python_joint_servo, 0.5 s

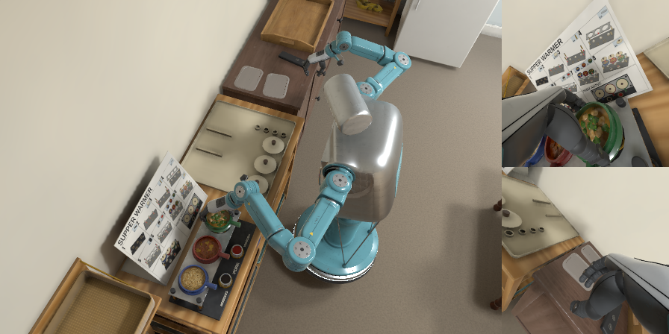R joints 117 119 -80 135 96 -71 7, 355 -438 178, 0 0 -100, 99 16 0, 37, tips 15 21 124, 24 73 125, 7 73 125. L joints 114 85 -91 124 61 -80 66, 503 420 143, 0 0 -100, -90 -44 0, 93, tips 15 7 124, 22 -101 126, 4 -101 125. Torso joints 165. Base. Camera 172 1103 1579, 17 -54 -82, -94 -33 3
right.servo_j([2.044, 2.081, -1.399, 2.349, 1.670, -1.246, 0.123])
right.gripper.move(0.037)
right.move_thumb(0.015, 0.021, 0.124)
right.move_index(0.024, 0.073, 0.125)
right.move_middle(0.007, 0.073, 0.125)
left.servo_j([1.991, 1.485, -1.595, 2.159, 1.067, -1.396, 1.159])
left.gripper.move(0.093)
left.move_thumb(0.015, 0.007, 0.124)
left.move_index(0.022, -0.101, 0.126)
left.move_middle(0.004, -0.101, 0.125)
torso.move(0.165)
base.move(0.000, 0.000, 0.000)

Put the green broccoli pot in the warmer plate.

right.servo_j([2.044, 2.082, -1.400, 2.349, 1.671, -1.245, 0.122])
right.move_thumb(0.015, 0.020, 0.124)
left.servo_j([1.965, 1.488, -1.607, 2.166, 1.040, -1.372, 1.178])
left.gripper.move(0.078)
left.move_thumb(0.015, -0.024, 0.126)
left.move_index(0.019, -0.083, 0.129)
left.move_middle(0.006, -0.087, 0.125)
